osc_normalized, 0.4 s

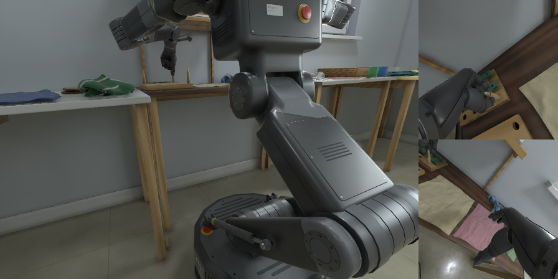R 400 -262 983, 0 0 -100, 100 0 0, 96, tips 15 -12 123, 21 106 124, 4 106 125, -13 107 122, -28 104 102. L 653 122 854, 0 0 -100, -100 1 0, 3, tips 15 -33 124, 17 -57 125, 6 -44 66, -10 -41 58, -21 -41 52. Base. Camera -506 430 848, 86 -39 -32, -42 -91 -3

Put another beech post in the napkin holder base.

[0.000, 0.000, 0.000, 0.000, 0.000, 0.000, -1.00, 0.000, 0.000, 0.000, 0.000, 0.000, 0.000, 0.000, 0.000, 0.000, 0.000, 0.000, 0.000, 0.000, 0.000, 0.000, -0.069, -0.011, 0.166, -0.019, 0.038, 0.001, 1.00, 0.000, 0.000, 0.000, 0.000, 0.000, 0.000, 0.000, 0.000, -0.012, 0.000, -0.005, -0.007, -0.001, -0.002, -0.008, 0.000, 0.000, 0.000]
